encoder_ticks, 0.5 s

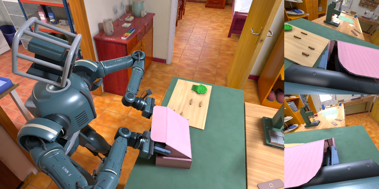R joints 92 38 -105 127 -165 84 100, 517 -104 980, 92 3 -39, 4 -100 1, 3. L joints 92 39 -104 132 -163 90 102, 492 116 980, 91 2 -42, 2 -100 0, 22. Torso joints 348. Base. Camera 491 -570 1720, -13 74 -66, 99 15 -2
3093,2475,852,3497,168,3004,3187,3,3091,2488,861,3550,199,3074,3208,22,348,0,0,2048

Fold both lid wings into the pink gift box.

3094,2474,852,3493,178,3000,3182,5,3175,2708,861,3630,332,2813,3011,22,347,0,0,2048
